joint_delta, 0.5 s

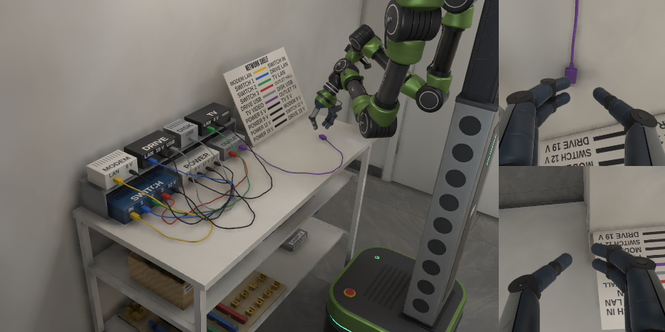R joints -3 -4 128 -42 -97 -94, 497 -278 970, 44 0 -90, 0 100 0, 25, tips 0 -21 146, 12 20 146, -12 21 147. L joints -45 10 94 -42 -108 -82, 446 -41 847, 9 -4 -99, 45 89 1, 29, tips 0 23 146, 12 -23 147, -12 -22 147. Torso joints 642. Base. Camera -380 1651 1764, 49 -71 -51, -81 -58 3

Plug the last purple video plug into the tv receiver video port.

R500500500500500500501t500500500i500500500m500500500 L475505466509510528499t500500500i500500500m500501500 B500500500
